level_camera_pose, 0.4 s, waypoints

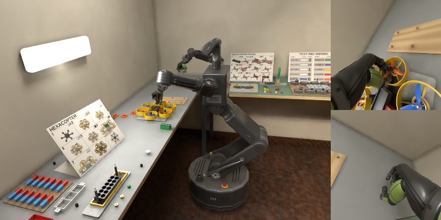R 111 580 2210, -1 100 0, -78 -1 63, 11, tips 17 29 106, 18 65 108, 6 44 74, -10 40 66, -21 39 59. L -104 706 1807, -3 100 5, 48 6 -87, 15, tips 14 -32 124, 24 -63 125, 7 -62 125, -10 -40 66, -21 -39 59. Base. Camera 1590, -3 39 92, 100 8 0
R528645802499600500422499563011t500500500i500500500m500500500r500500500l500500500 L474677702497600505548506413015t500500500i500500500m500500500r500500500l500500500 B500500500

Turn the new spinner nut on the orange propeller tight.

R528645803499600500422499563010i499500500m500500499 L479677705497600505548505412015i500502500m500501500
